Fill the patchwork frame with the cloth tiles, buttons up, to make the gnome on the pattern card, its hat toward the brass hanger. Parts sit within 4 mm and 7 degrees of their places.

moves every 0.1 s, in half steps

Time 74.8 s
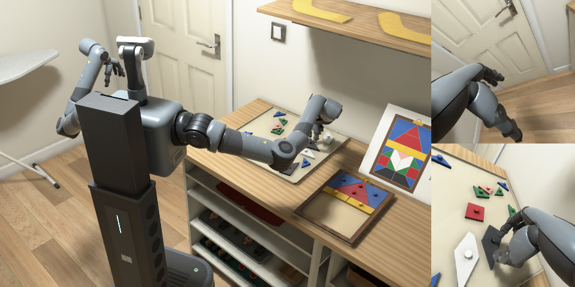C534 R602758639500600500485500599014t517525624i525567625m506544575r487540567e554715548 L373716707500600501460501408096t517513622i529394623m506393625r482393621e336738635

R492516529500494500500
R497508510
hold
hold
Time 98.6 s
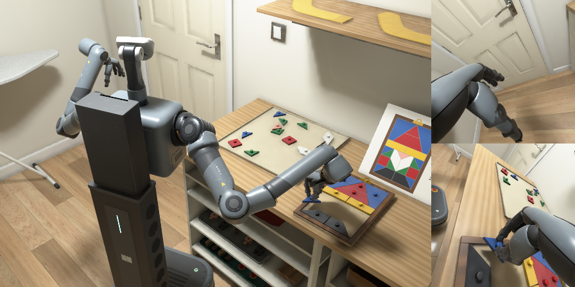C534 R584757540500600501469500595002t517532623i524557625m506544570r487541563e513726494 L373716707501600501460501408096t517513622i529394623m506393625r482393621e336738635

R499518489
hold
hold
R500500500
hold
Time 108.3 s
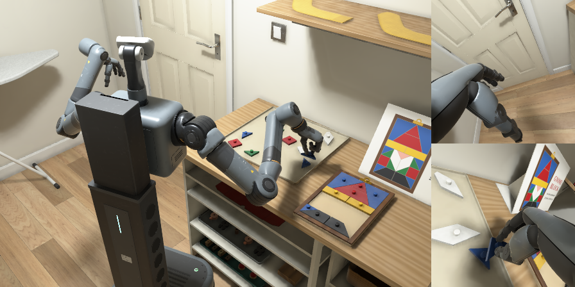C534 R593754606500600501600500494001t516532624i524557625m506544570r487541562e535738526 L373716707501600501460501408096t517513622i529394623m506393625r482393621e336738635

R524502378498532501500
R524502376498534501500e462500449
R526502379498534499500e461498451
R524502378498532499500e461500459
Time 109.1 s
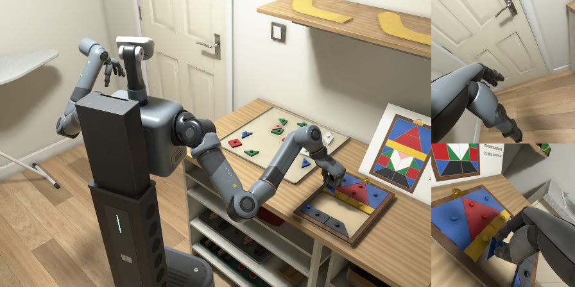C534 R604754552500600501585500447001t516532624i524557625m506544570r487541562e519739508 L373716707501600501460501408096t517513622i529394623m506393625r482393621e336738635

R525502380498532499500e480494480
R523502380498532499500e484494481
R522504384500530500500e490492485
R522506394500528500500e495492488
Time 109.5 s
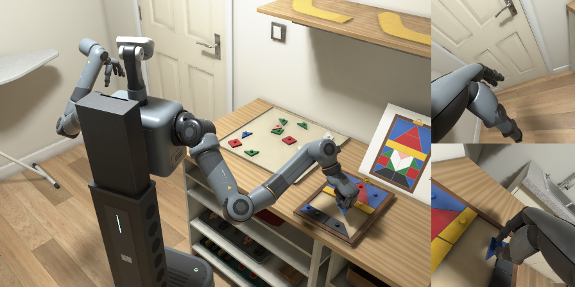C534 R609754523500600501568501427001t516532624i524557625m506544570r487541562e516737504 L373716707501600501460501408096t517513622i529394623m506393625r482393621e336738635

R517514418498522499500e496494493
R510520445498516499500e495498497
R505520472
R502516492
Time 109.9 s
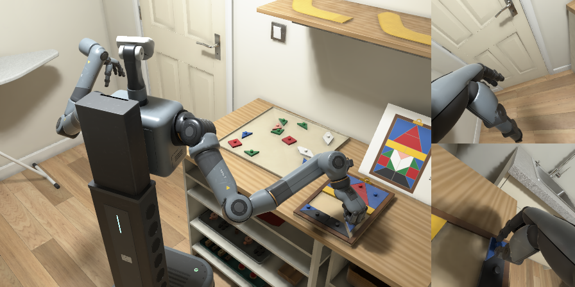C534 R612757510499600501558501419001t516532624i524557625m506544570r487541562e515736503 L373716707501600501460501408096t517513622i529394623m506393625r482393621e336738635

R500510500
hold
hold
hold
R502502501
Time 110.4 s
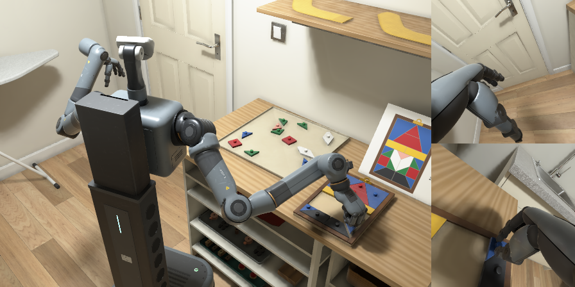C534 R612759509500600500558500419001t516532624i524557625m506544570r487541562e514737503 L373716707501600501460501408096t517513622i529394623m506393625r482393621e336738635

R502504501
R502508501500498500500
R502510501
R500510500
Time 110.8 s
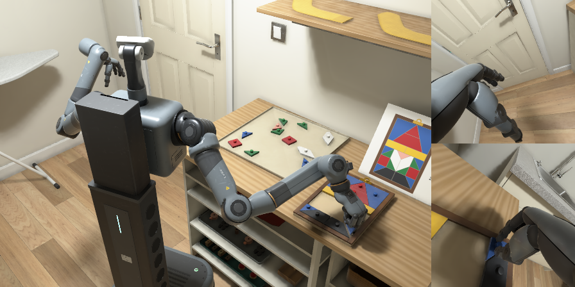C534 R612761509500600500559500419001t516532624i524557625m506544570r487541562e514737503 L373716707501600501460501408096t517513622i529394623m506393625r482393621e336738635

R500510500
R499508498
R497506495
R496504491
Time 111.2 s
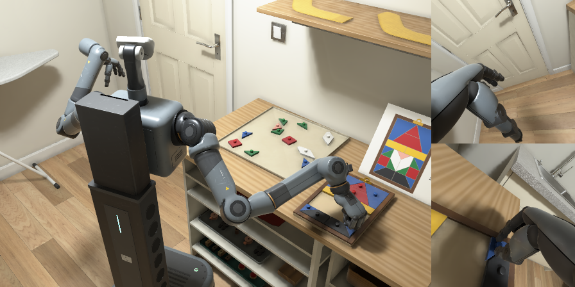C534 R612762509500600500559500419001t516532624i524557625m506544570r487541562e514738503 L373716707501600501460501408096t517513622i529394623m506393625r482393621e336738635

R496504491
R498504493
R499504498
hold
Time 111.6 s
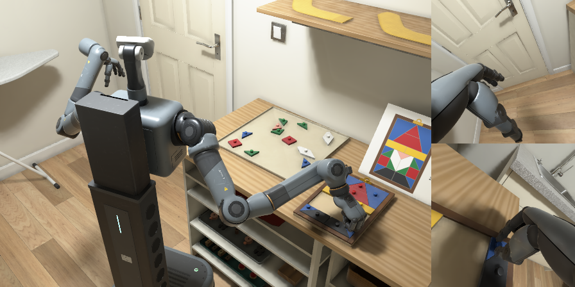C534 R612763508500600500559500419001t516532624i524557625m506544570r487541562e512738503 L373716707501600501460501408096t517513622i529394623m506393625r482393621e336738635

R500502500
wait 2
Rt501503499i500498499
R500500500t500501500i500499500
Rt500499500i500501500
R500498500t500498500i500502500
Rt500498500i500502500
R502496501t500497500i500503500
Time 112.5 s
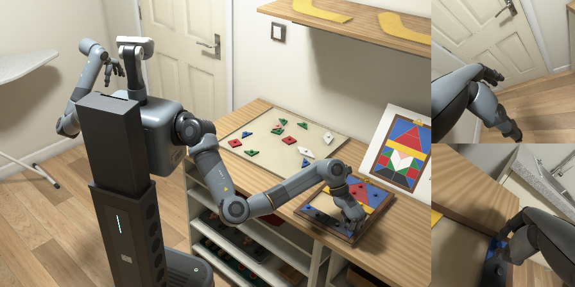C534 R612763508500600500559500419004t516530624i525558625m506544570r487541562e512738503 L373716707501600501460501408096t517513622i529394623m506393625r482393621e336738635

R500488500t500493500i501508500m500500502r500500502
R499482502t501495500i501508500m500500503r500499503
R498472508500498500500m500500504r500499504
R495466517500492500500
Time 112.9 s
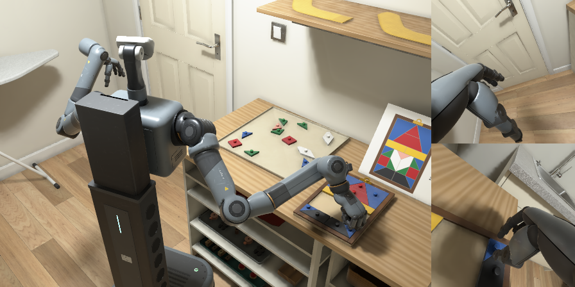C534 R611759508500600500560500420014t517525624i525567625m506543573r487540565e513737503 L373716707501600501460501408096t517513622i529394623m506393625r482393621e336738635

R490476545500480500500m500500502r500500502e496496493
R483488572500468500500e489500493
R476496599500458500500e486506496
R474498615500450500500e490506497
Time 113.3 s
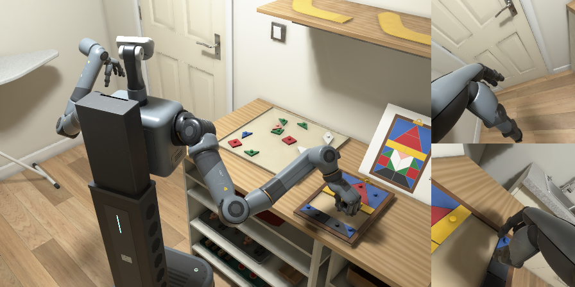C534 R609756520500600500573500432014t517524624i525567625m506543574r487540566e512737502 L373716707501600501460501408096t517513622i529394623m506393625r482393621e336738635

R472500623500446500500e496504501
R471500625502446501500e503500503
R471500625502446501500
R471500625502446501500
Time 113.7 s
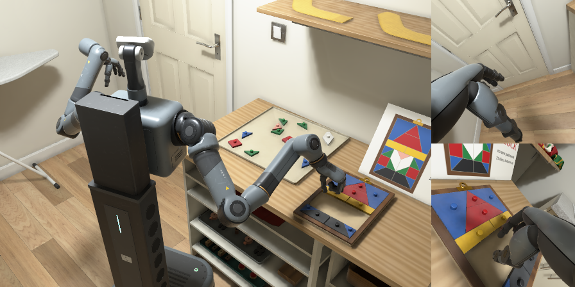C534 R602756550500600499595499470014t517524624i525567625m506543574r487540566e513737502 L373716707501600501460501408096t517513622i529394623m506393625r482393621e336738635

R471500625502446501500
R473498625502444501500e533492515
R473498627502444501500
R471500625500446500500
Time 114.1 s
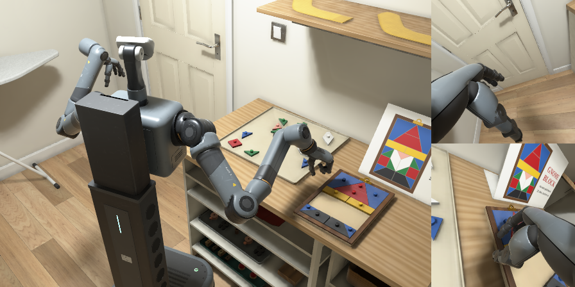C534 R596756577500600499599500511014t517524624i525567625m506543574r487540566e519736506 L373716707501600501460501408096t517513622i529394623m506393625r482393621e336738635

R473500625502446501500
R473498625502446501500
R473498625502444501500e555484543
R473498625502444501500
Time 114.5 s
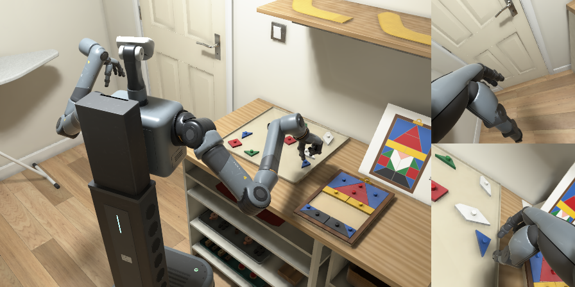C534 R589756605500600499587501550014t517524624i525567625m506543574r487540566e531734515 L373716707501600501460501408096t517513622i529394623m506393625r482393621e336738635

R474498623502446501500
R474500623502446501500
R473502625502446499500
R474504623502448499500
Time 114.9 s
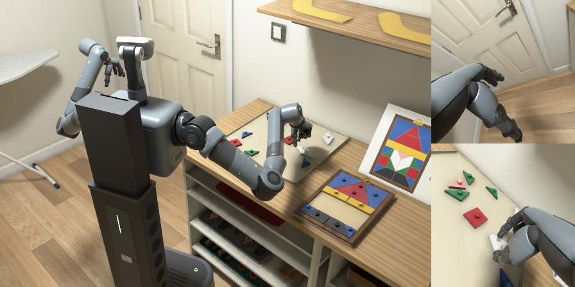C534 R583756632500600499559501581014t517524624i525567625m506543574r487540566e542730529 L373716707500600501460501408096t517513622i529394623m506393625r482393621e336738635

R478512608502454501500
R483518587502462501500
R489520557502476501500
R494516530502488501500
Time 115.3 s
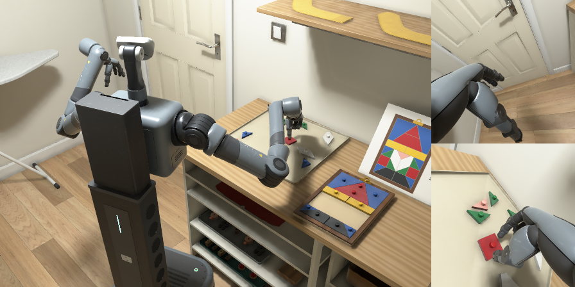C534 R579760650500600499536501593014t517524624i525567625m506543574r487540566e547730544 L373716707500600501460501408096t517513622i529394623m506393625r482393621e336738635

R499508510
R501502502502498499500
hold
hold
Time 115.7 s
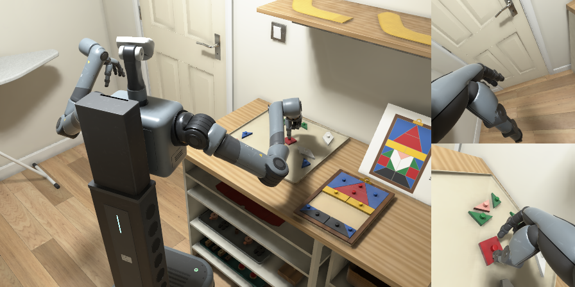C534 R579761652500600500532500595014t517524624i525567625m506543574r487540566e547730545 L373716707501600501460501408096t517513622i529394623m506393625r482393621e336738635

R501510498t500504500i500496500
R501522498t500506500i500494500
R501524498i500494500
R500518500t500505500i500494500
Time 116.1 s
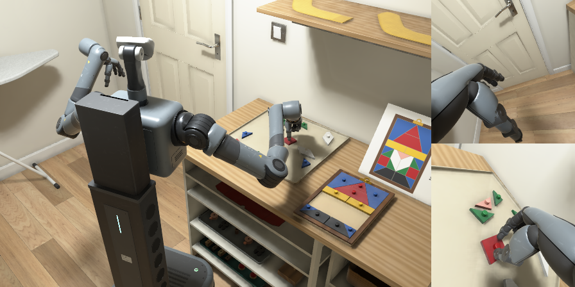C534 R579764652500600500532500595008t517529624i525563625m506543574r487540566e546731544 L373716707501600501460501408096t517513622i529394623m506393625r482393621e336738635

R500510500t500505500i500494500
Rt500505500i500493500
Rt500500499i500493500
Rt500503499i500496498
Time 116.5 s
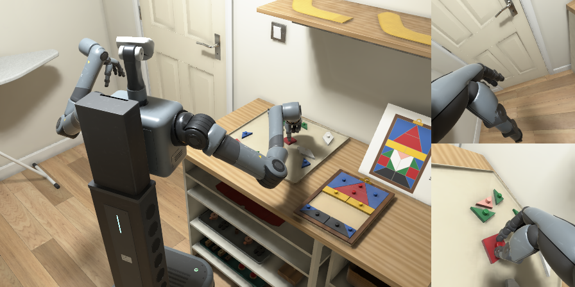C534 R579766652501600500532500595002t517532624i524557626m506543574r487540566e546732544 L373716707501600501460501408096t517513622i529394623m506393625r482393621e336738635

Rt500505498i499495497m500500498r500500498
R500498500i500497498m500500497r500500497
R500482500m500500497
R501464498m500500497r500500498
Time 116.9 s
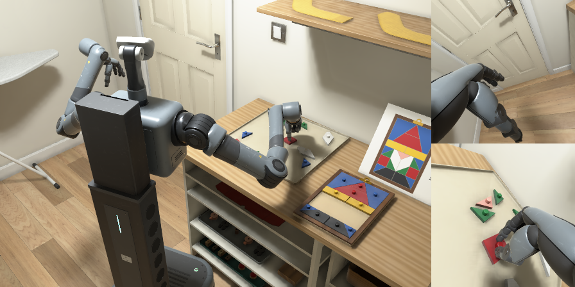C534 R579765652500600500532500595001t516532623i524557625m506544572r487540564e546731544 L373716707501600501460501408096t517513622i529394623m506393625r482393621e336738635

R502448492
R503444482
R505462456499498502500
R507482427499496502500
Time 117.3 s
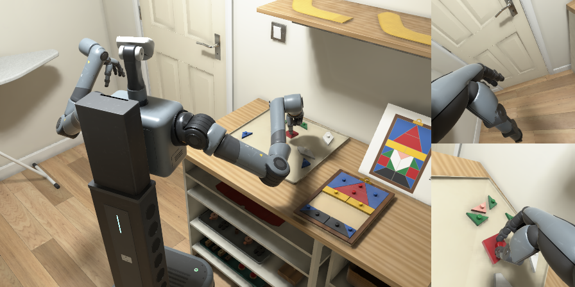C534 R579755649501600500532500595001t516533623i524557625m506544570r487540563e548727541 L373716707501600501460501408096t517513622i529394623m506393625r482393621e336738635

R511494404499496502500
R514498386500494500500
R513502379500494500500t502504500i500495498r500501499
R514502377499494502500
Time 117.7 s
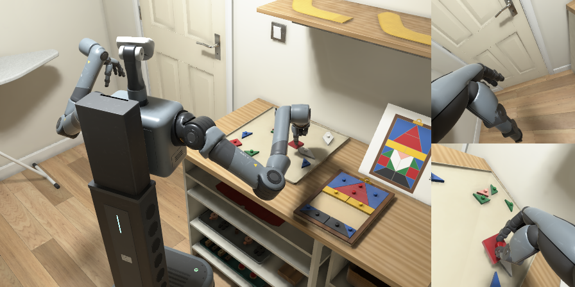C534 R582754624501600501528499596001t516533623i524557625m506544570r487541563e540727521 L373716707501600501460501408096t517513622i529394623m506393625r482393621e336738635

R514500377498494501500
R514500377498494501500
R514502377
R516502376499496502500
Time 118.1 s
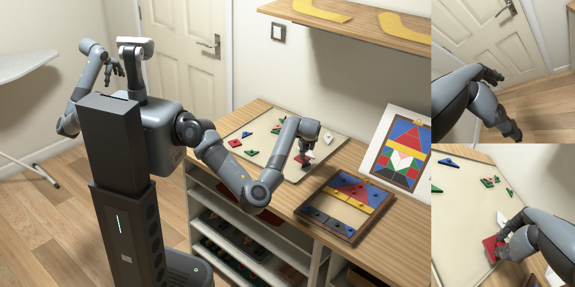C534 R585753600500600501525499597001t517532624i524557625m506544570r487541562e527729506 L373716707501600501460501408096t517513622i529394623m506393625r482393621e336738635

R516502376499494502500
R516502376498494501500
R516502376498494499500
R514502377500494500500
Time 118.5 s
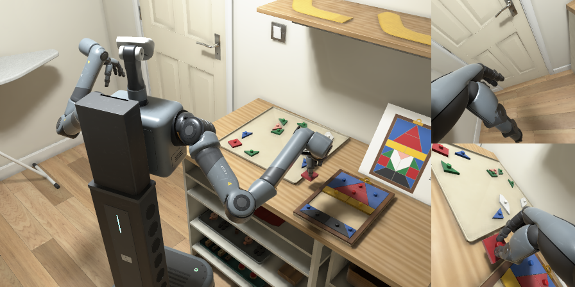C534 R588753570501600500521500598001t517532624i524557625m506544570r487541562e516729498 L373716707501600501460501408096t517513622i529394623m506393625r482393621e336738635

R513506381499494502500
R514508390
R512516414498496501500
R507524442
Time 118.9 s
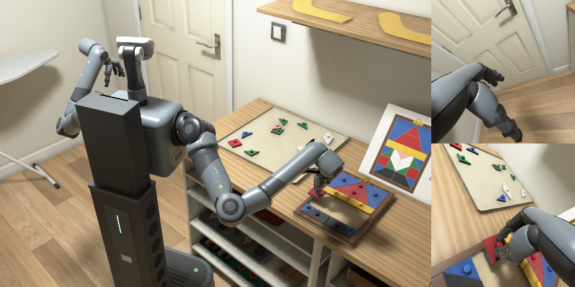C534 R591754549500600500518499598001t517532624i524557625m506544570r487541562e510728494 L373716707501600501460501408096t517513622i529394623m506393625r482393621e336738635

R504522470
R501516490500500500500
R500510500
hold
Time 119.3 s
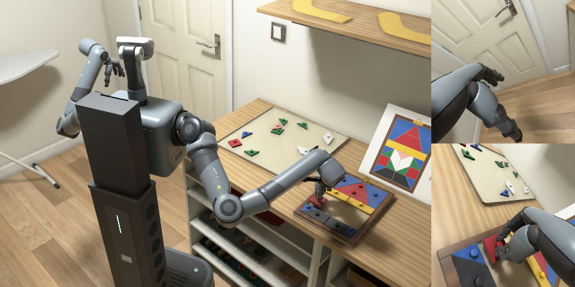C534 R591759543500600500516500599001t517532624i524557625m506544570r487541562e508729494 L373716707501600501460501408096t517513622i529394623m506393625r482393621e336738635

hold
hold
R498500499500498500500
R497504497500496500500
R499506498500496500500
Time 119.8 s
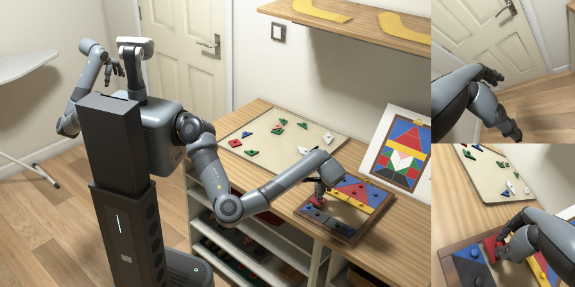C534 R591759543500600500515500599001t517532624i524557625m506544570r487541562e508729494 L373716707501600501460501408096t517513622i529394623m506393625r482393621e336738635

R498510499
R500510500
R500508500
R498508499
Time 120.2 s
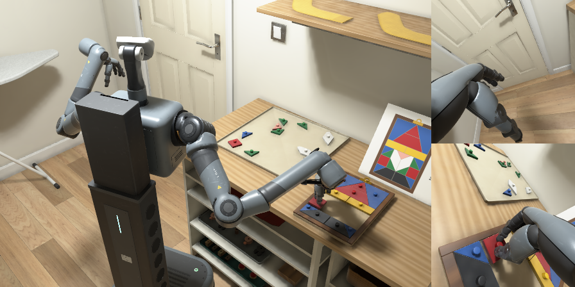C534 R591761543500600500514500599001t517532624i524557625m506544570r487541562e508730494 L373716707501600501460501408096t517513622i529394623m506393625r482393621e336738635

R496506499
R494504498
R494504498
R496504499
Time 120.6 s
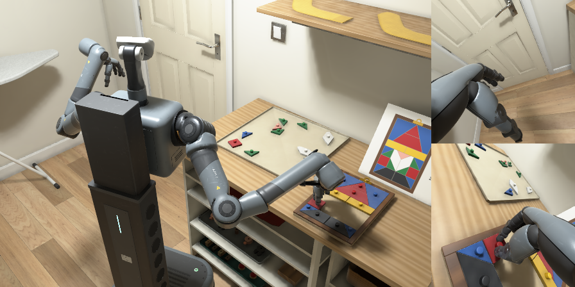C534 R590763543500600500514500599001t517532624i524557625m506544570r487541562e507730494 L373716707501600501460501408096t517513622i529394623m506393625r482393621e336738635

R498504499
hold
R500502500
hold
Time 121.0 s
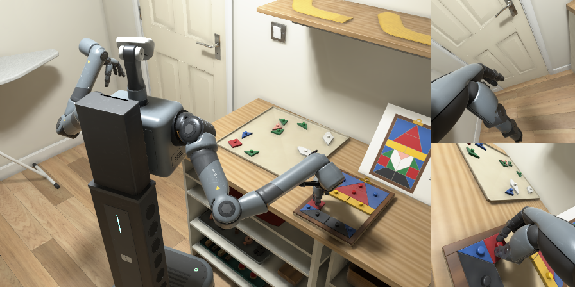C534 R590763543500600500514500599001t517533624i524557625m506544570r487541562e507730494 L373716707501600501460501408096t517513622i529394623m506393625r482393621e336738635

hold
Rt501503499i500497499
R500498500t500501500i500499500
Rt500499500i500501500
R500496500t500499500i500501500
Rt500498500i500502500
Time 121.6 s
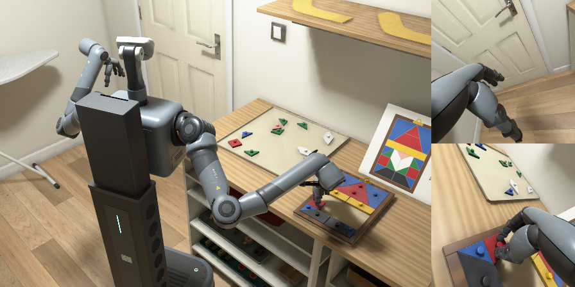C534 R590763543500600500514500599003t517531624i525559625m506544570r487541562e507730494 L373716707501600501460501408096t517513622i529394623m506393625r482393621e336738635

R500496500t500497500i500502500
R500490500t500495500i500506500m500500501r500500501
R499482502t500494500i501508500m500500503r500499503
R494474507500498500500m500500504
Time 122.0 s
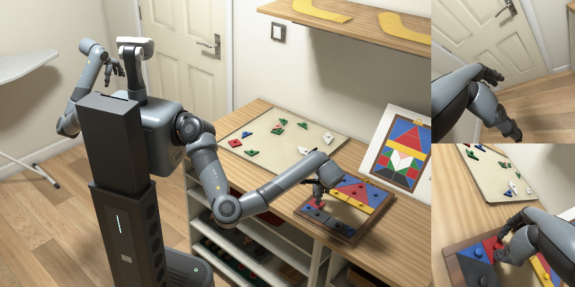C534 R590760543500600500514500599012t516526624i525566625m506543572r487541564e507730494 L373716707501600501460501408096t517513622i529394623m506393625r482393621e336738635

R488468513500496500500r500499503
R474476535500490500500m500500502r500500502
R459488560500484500500
R444496580500478500500
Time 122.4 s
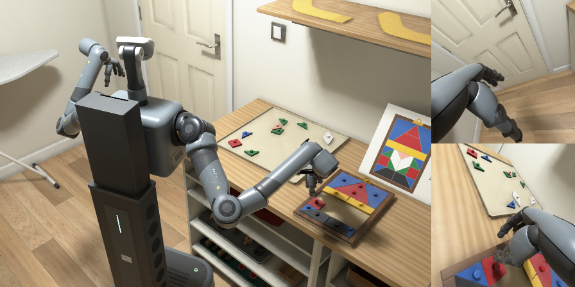C534 R584756551501600500507500600015t516524624i525568625m506543574r487540566e507729494 L373716707501600501460501408096t517513622i529394623m506393625r482393621e336738635

R434500594500474500500t500501500e505502503
R430500600500472500500
R428500599500472500500
R430500600501472502500
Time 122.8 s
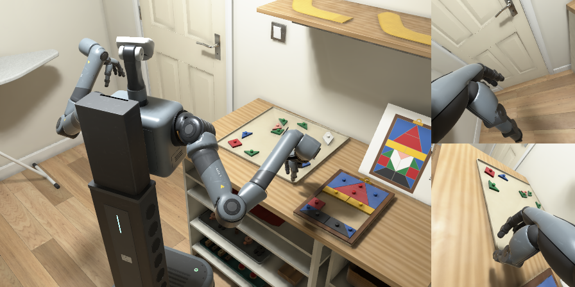C534 R567756575501600499484501599014t517525624i525568625m506543574r487540566e510730495 L373716707501600501460501408096t517513622i529394623m506393625r482393621e336738635

R430498600501470502500
R430498600500472500500
R428500601500472500500
R428500599502472501500
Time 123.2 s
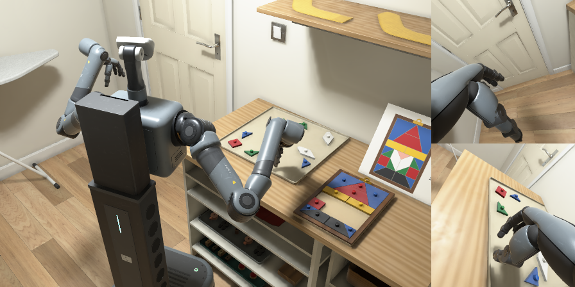C534 R554756594500600499465501594014t517525624i525568625m506543574r487540566e520730501 L373716707500600501460501408096t517513622i529394623m506393625r482393621e336738635

R430500600502472501500
R432500600502472501500
R432498600502472501500
R430498600502472501500
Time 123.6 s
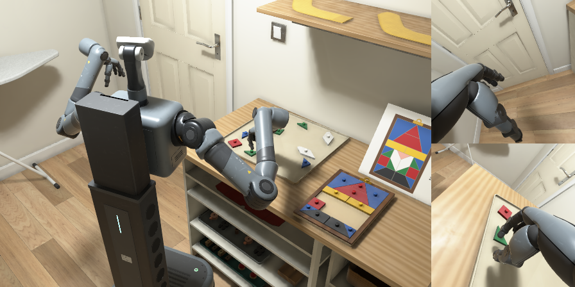C534 R537756619500600499444501583014t517525624i525568625m506543574r487540566e534729514 L373716707500600501460501408096t517513622i529394623m506393625r482393621e336738635

R430500602502472501500
R432502602502472501500
R435504599502474501500
R442512586502478501500
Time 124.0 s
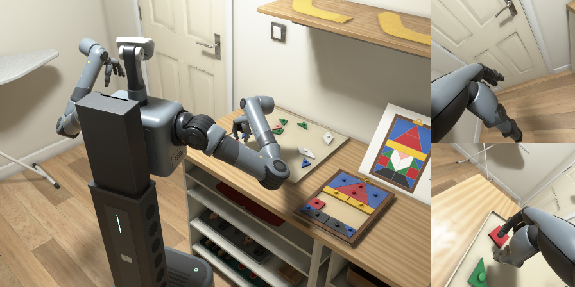C534 R522757640501600499428501569014t517525624i525568625m506543574r487540566e547727537 L373716707500600501460501408096t517513622i529394623m506393625r482393621e336738635

R452520572502480501500
R467520547504486501500
R483516525504494501500
hold
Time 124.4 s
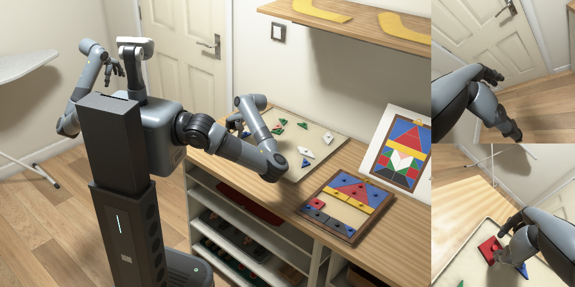C534 R516761648500600499422501563014t517525624i525568625m506543574r487540566e548730550 L373716707500600501460501408096t517513622i529394623m506393625r482393621e336738635

R499502502
hold
hold
R502512501t500504500i499495500
R502524501t500507499i499493499
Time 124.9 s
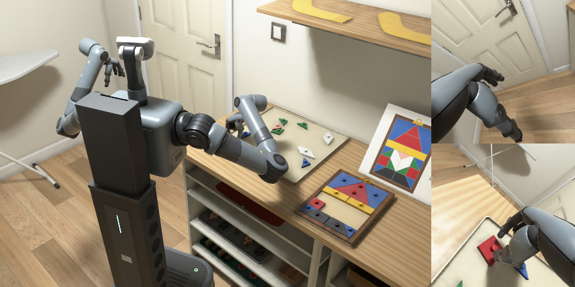C534 R516761649500600500422500563013t517525624i525568625m506543574r487540566e547731550 L373716707501600501460501408096t517513622i529394623m506393625r482393621e336738635

R500524500i499493499
R500518500t500505500i499494500
Rt500503500
Rt500498500i499495500
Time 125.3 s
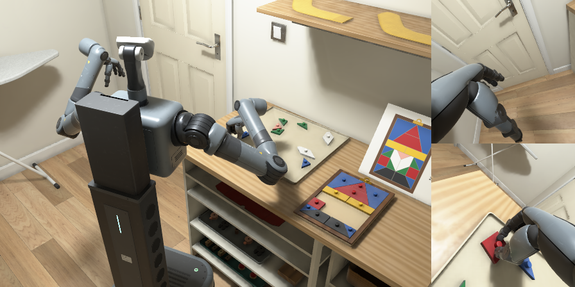C534 R516766649500600500422500563003t516532624i525559625m506543574r487540566e547732549 L373716707501600501460501408096t517513622i529394623m506393625r482393621e336738635

Rt501501499i500497499
Rt501504499i500496498m500500498r500500499
Rt501506499m500500497r500500497
R500498500
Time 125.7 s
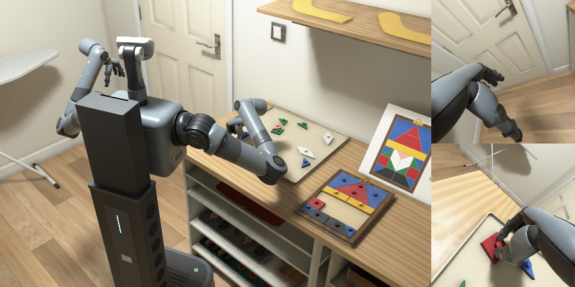C534 R516766649500600500422500563002t517532623i524557625m506543573r487540565e547732549 L373716707501600501460501408096t517513622i529394623m506393625r482393621e336738635

R500482500t500504499m500500497r500500497
R501464498
R505450495500502500500
R510446486500504500500
